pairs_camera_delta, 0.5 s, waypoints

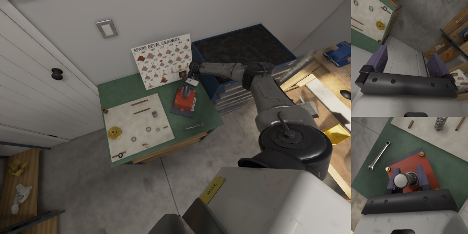R 65 -157 781, -37 84 39, -86 -47 18, 33. L -510 170 142, 0 37 93, -71 66 -26, 94. Base. Head -45 68. Camera 1627, 0 -37 -93

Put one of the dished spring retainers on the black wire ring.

R: position x=-9 y=-26 z=-86 rotation rx=-0.2 ry=+0.3 rz=+0.7 | L: position x=+1 y=+0 z=+0 | base forward=+0 left=+0 turn_left=+0.0
